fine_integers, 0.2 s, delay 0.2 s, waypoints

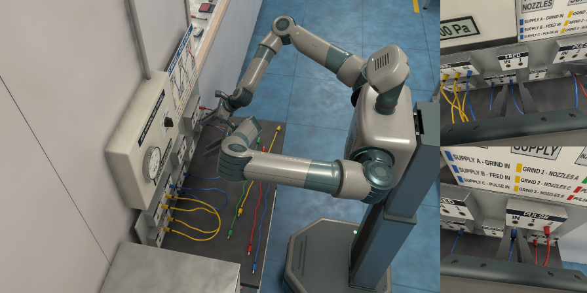R 753 -200 200, 71 2 -71, 2 -100 0, 16. L 681 0 233, 71 1 -71, 1 -100 0, 30. Base. Camera 325 1038 1515, 18 -63 -75, -97 -23 -4
75323,-20031,20003,-28928,-336,-11993,1554,68093,45,23346,-28972,-106,-11998,2950,0,0,0

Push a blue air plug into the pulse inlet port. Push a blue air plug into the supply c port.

77620,-19968,19992,-28954,-136,-11831,49,68092,52,23347,-28950,1,-12056,2951,-43,4,4
